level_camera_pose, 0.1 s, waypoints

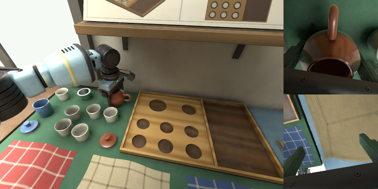R 522 180 49, 0 100 0, 98 0 -20, 110. L -121 401 443, 0 100 1, -41 1 -91, 95. Base. Head 12 40. Camera 1206, 0 64 76, 100 0 0
R630545262500600500598500480110 L470600361500600501459501409095 B500500500 E500500

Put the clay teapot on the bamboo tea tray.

L470600361501600501460501408090
